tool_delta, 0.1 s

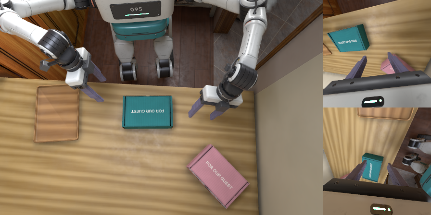R -227 780 247, 26 95 -20, -1 21 98, 80. L 160 801 150, -28 93 -25, 96 27 -6, 80. Base. Camera 983, 1 98 22, 100 -1 0

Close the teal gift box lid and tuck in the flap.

done
